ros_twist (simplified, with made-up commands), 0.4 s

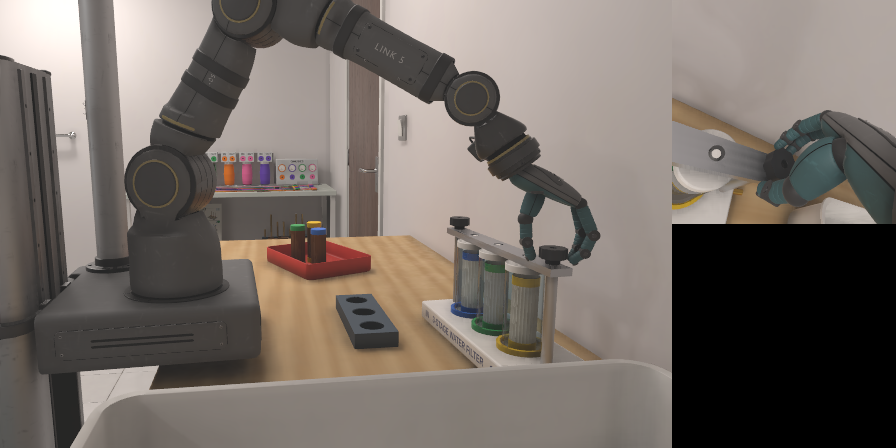R 535 -204 182, -1 0 -100, 90 -43 -1, 37, tips 13 15 105, 20 64 106, 6 65 105. Base. Camera 144 -812 328, 18 97 -16, 98 -19 0

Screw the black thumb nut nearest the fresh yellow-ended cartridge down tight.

twist: {linear: {x: 0.002, y: 0.001, z: 0.002}, angular: {x: 0.01, y: -0.02, z: 1.82}}
gripper: {position: 0.037}
thumb: {thumb_x: 0.000, thumb_y: 0.000, thumb_z: 0.000}
index: {index_x: 0.000, index_y: 0.000, index_z: 0.000}
middle: {middle_x: 0.000, middle_y: 0.000, middle_z: 0.000}
cmd_vel: {linear: {x: 0.000, y: 0.000}, angular: {z: 0.000}}
